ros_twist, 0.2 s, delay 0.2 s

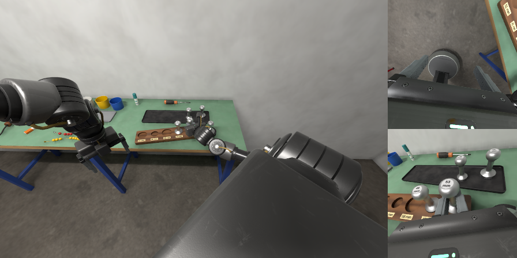R 575 -465 71, 85 -32 -42, -35 -94 0, 17. L 526 -35 209, 0 0 -100, 0 -100 0, 110. Camera 109 -56 661, 51 -48 -71, -69 -73 0

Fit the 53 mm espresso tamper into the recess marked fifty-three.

right_twist: {linear: {x: -0.002, y: -0.005, z: -0.019}, angular: {x: 0.00, y: 0.00, z: 0.00}}
right_gripper: {position: 0.000}
left_twist: {linear: {x: 0.000, y: 0.000, z: 0.000}, angular: {x: 0.00, y: 0.00, z: 0.00}}
left_gripper: {position: 0.110}
